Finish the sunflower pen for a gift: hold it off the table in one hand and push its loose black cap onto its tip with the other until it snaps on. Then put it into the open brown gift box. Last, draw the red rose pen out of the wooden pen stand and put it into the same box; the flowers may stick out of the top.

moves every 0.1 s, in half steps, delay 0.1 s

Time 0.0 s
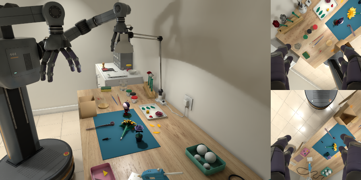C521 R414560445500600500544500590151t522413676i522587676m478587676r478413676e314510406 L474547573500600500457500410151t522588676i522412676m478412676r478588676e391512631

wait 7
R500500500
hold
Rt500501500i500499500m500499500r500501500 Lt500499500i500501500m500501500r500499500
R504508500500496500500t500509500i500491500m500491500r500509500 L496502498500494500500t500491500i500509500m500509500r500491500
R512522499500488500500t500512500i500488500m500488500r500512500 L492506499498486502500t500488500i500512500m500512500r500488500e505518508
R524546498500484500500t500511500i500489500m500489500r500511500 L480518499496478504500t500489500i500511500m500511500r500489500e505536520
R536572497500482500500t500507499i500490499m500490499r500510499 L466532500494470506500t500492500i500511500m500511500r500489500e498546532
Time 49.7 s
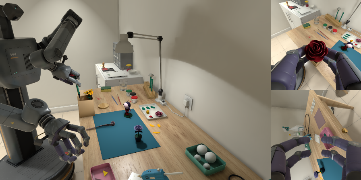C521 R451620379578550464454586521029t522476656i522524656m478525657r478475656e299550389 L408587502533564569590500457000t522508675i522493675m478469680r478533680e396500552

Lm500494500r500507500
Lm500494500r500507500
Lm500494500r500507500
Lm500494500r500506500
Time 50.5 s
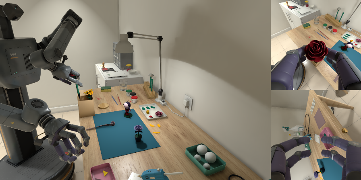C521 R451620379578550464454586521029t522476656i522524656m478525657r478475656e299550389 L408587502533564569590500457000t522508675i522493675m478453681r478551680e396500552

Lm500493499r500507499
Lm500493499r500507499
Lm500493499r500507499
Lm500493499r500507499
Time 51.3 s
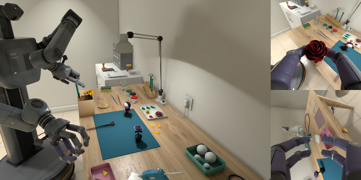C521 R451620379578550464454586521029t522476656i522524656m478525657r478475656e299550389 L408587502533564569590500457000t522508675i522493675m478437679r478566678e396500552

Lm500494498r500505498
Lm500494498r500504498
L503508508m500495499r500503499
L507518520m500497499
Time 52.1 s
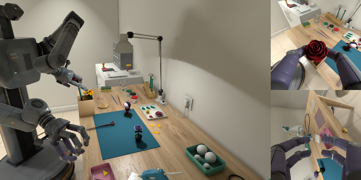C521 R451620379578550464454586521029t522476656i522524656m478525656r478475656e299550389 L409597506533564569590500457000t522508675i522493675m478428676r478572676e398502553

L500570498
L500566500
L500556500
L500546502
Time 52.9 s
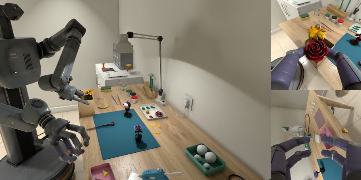C521 R451620379578550464454586521029t522476656i522524656m478525657r478475656e299550389 L410620506533564569590500457000t522508675i522493675m478428676r478572676e402515544

hold
hold
hold
hold
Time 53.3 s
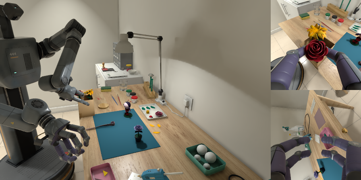C521 R451620379579550464454586521029t522476656i522524656m478525657r478475656e299550389 L410620506533564569590500457000t522508675i522493675m478428676r478572676e402515544

Lt500513500i500485500m500536500r500464500
Lt500532501i500464501m500529500r500471500
Lt500539501i500457501m500514499r500486499
Lt500534500i500464501m500492499r500508499
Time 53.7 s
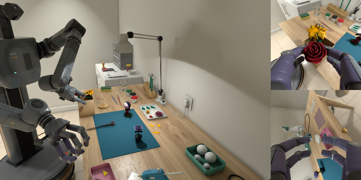C521 R451620379579550464454586521029t522476656i522524656m478525656r478475656e299550389 L410620506533564569590500457038t522529676i522472676m478455676r478545676e402515544

hold
hold
hold
hold
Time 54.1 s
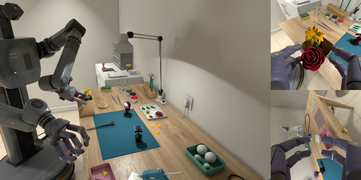C521 R451620379579550464454586521029t522476656i522524656m478525656r478475656e299550389 L410620506533564569590500457091t522555676i522445676m478445676r478555676e402515544

hold
hold
hold
L493490488
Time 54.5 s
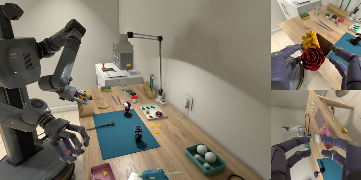C521 R451620379578550464454586521029t522476656i522524656m478525657r478475656e299550389 L410620506533564569590500457091t522555676i522445676m478445676r478555676e402515544

L486480475
L483472465
L481466459
L479460455
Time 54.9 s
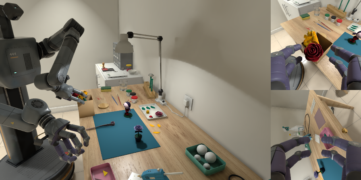C521 R451620379578550464454586521029t522476656i522524656m478525657r478475656e299550389 L406614498533565569590500457091t522555676i522445676m478445676r478555676e399514541

L477454454
L476448452
L477446454
L481454463
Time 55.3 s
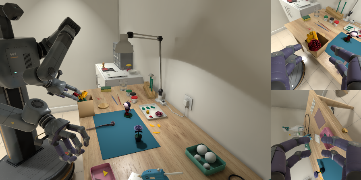C521 R451620379578550464454586521029t522476656i522524656m478525656r478475656e299550389 L401603488533565569590500457091t522555676i522445676m478445676r478555676e394511535

L486468475
L495486488
hold
L500500500
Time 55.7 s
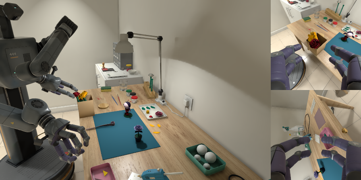C521 R451620379579550464454586521029t522476656i522524656m478525656r478475656e299550389 L399599484533565569590500457091t522555676i522445676m478445676r478555676e393510533

hold
hold
hold
hold
hold
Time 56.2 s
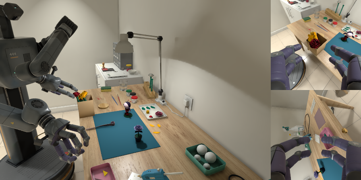C521 R451620379579550464454586521029t522476656i522524656m478525657r478475656e299550389 L399599484533564569590500457091t522555676i522445676m478445676r478555676e393511533

hold
hold
hold
hold
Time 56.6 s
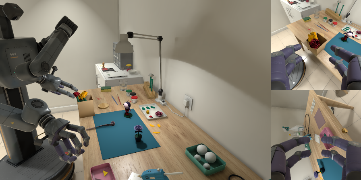C521 R451620379579550464454586521029t522476656i522524656m478525656r478475656e299550389 L399599484533564569590500457091t522555676i522445676m478445676r478555676e393511533

done
